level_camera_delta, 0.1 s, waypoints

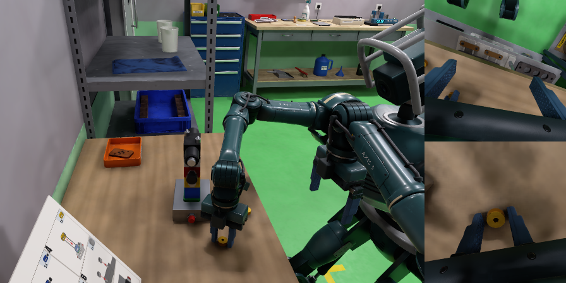R 48 630 617, 0 100 0, 91 0 -42, 36. L 284 459 575, 0 100 0, 30 0 -95, 110. Base. Camera 646, 2 48 88, 100 -3 0

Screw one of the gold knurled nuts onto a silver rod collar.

R500500500500500501464 L499500500 B499500500
